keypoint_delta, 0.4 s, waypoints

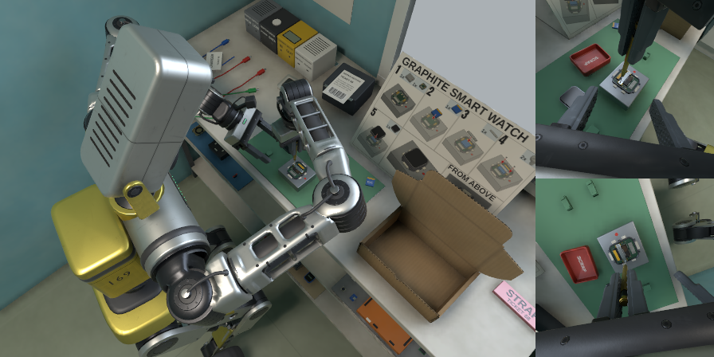R 27 891 606, 0 100 0, -87 0 -49, 8. L -37 913 627, 73 62 -29, -38 0 -93, 70. Base. Camera 1017, -4 86 50, 100 5 0

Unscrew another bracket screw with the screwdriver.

R502502502479500506521500494 L500500499501499500500500500 B501500500
